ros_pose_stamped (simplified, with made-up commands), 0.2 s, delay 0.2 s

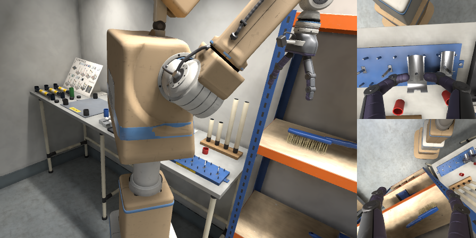R 364 -188 532, 0 0 -100, 0 100 0, 126, tips 0 -74 146, 0 74 147. L 257 275 59, 0 0 -100, -55 84 0, 26, tips 0 22 130, 0 -21 130. Base. Camera -172 -676 670, 35 85 -39, 94 -34 10
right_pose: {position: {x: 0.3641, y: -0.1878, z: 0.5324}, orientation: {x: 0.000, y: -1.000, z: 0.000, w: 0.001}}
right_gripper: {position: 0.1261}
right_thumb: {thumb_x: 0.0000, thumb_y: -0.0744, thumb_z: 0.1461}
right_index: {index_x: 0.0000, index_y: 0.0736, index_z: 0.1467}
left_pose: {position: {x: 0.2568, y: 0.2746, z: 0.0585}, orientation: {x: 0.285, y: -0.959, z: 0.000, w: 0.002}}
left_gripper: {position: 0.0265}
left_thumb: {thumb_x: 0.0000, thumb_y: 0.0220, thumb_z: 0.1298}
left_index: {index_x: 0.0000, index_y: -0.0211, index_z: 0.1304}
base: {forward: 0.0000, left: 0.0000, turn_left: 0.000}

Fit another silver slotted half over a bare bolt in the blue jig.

right_pose: {position: {x: 0.3638, y: -0.1877, z: 0.5325}, orientation: {x: 0.000, y: -1.000, z: 0.000, w: 0.001}}
left_pose: {position: {x: 0.2570, y: 0.2741, z: 0.0482}, orientation: {x: 0.285, y: -0.959, z: 0.000, w: 0.002}}
left_gripper: {position: 0.0120}
left_thumb: {thumb_x: 0.0000, thumb_y: 0.0175, thumb_z: 0.1277}
left_index: {index_x: 0.0000, index_y: -0.0130, index_z: 0.1271}
